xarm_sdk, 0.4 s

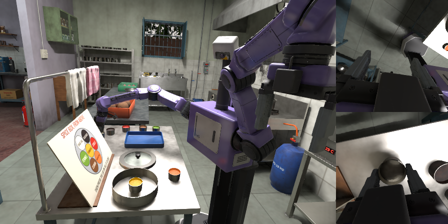R 571 -538 70, 14 -6 -99, -34 -94 0, 61. L 340 479 453, 0 0 -100, 0 -100 0, 94. Base. Camera 684 663 573, -43 -86 -28, -90 44 6
right.set_servo_cartesian([570.5, -538.3, 70.3, 179.7, -8.6, -19.7])
right.set_gripper_position(556)
left.set_servo_cartesian([340.4, 478.8, 453.0, 180.0, 0.0, 0.0])
left.set_gripper_position(850)
base.move(0.0, 0.0, 0.0)

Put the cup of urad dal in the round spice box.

right.set_servo_cartesian([502.3, -494.2, 95.0, 179.8, -8.6, -18.5])
right.set_gripper_position(529)
left.set_servo_cartesian([339.9, 478.8, 453.1, 180.0, 0.0, 0.0])
